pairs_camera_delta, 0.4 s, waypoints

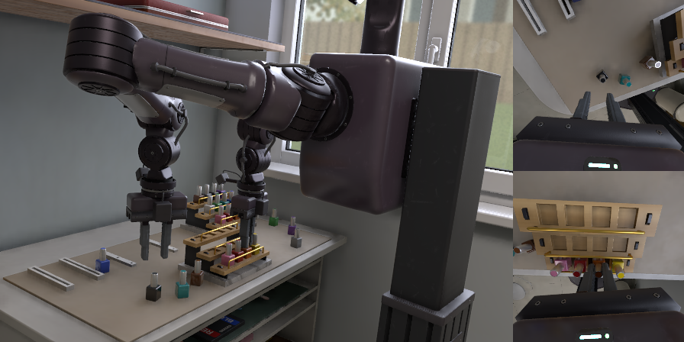R -26 175 1204, -9 98 18, 44 -12 89, 13. L -205 164 973, -8 98 18, 88 -1 47, 29. Base. Camera 470, 9 -98 -18

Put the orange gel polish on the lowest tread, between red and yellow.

R: position x=+0 y=+1 z=+0 rotation rx=-0.1 ry=-0.4 rz=-0.1 grip=+15 | L: position x=+0 y=+0 z=+0 rotation rx=+0.1 ry=-0.7 rz=-0.1 | base forward=+0 left=+0 turn_left=+0.0
